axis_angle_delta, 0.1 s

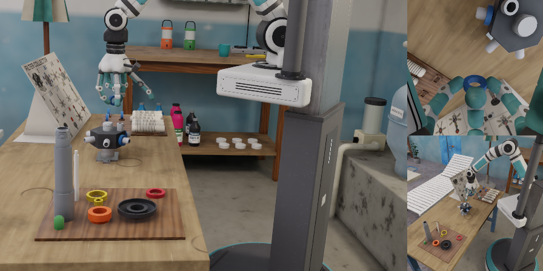R 473 316 159, 1 -1 -100, 91 41 0, 93, tips 0 -119 127, 110 -36 130, 13 19 147, 13 -17 93, -22 -8 146. Base. Camera -483 1528 482, 44 -85 -27, -88 -47 6

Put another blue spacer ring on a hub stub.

position: -3.0 5.1 -0.5; rotation: 0.04 0.00 -1.00 10.0; gripper: 7.8; thumb: 0.0 0.0 0.0; index: 0.1 0.0 -0.1; middle: -0.7 -0.6 -0.4; ring: 0.0 0.0 0.0; little: 0.8 0.5 -0.4
base: 0.0 0.0 0.0
